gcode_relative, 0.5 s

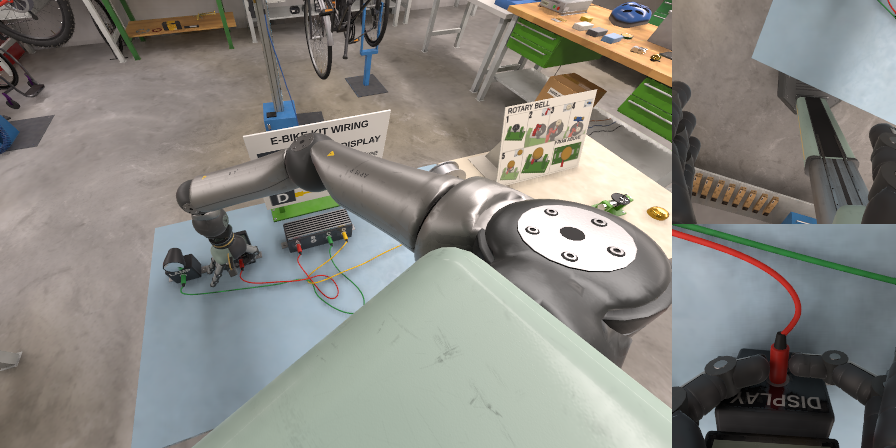R 582 -43 38, 0 -1 -100, 19 98 -1, 12, tips 0 -19 128, 23 89 140, 0 11 130, -23 89 140. L 382 252 517, 0 0 -100, 0 -100 0, 126, tips 0 76 145, 23 -74 147, 0 -74 147, -23 -74 147. Base. Head -38 54. Camera 113 -44 763, 46 -37 -81, -62 -78 0

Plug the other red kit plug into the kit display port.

T1 G91 G1 X-48.4 Y9.2 Z60.6 A0.3 B0.2 C0.0 S53.1
T1 M100 (thumb) 0.0 -16.1 7.8
T1 M100 (index) 0.0 11.2 -8.8
T1 M100 (middle) 0.0 20.3 4.1
T1 M100 (ring) 0.0 11.7 -9.5
T2 G91 G1 X-0.3 Y-0.1 Z0.1
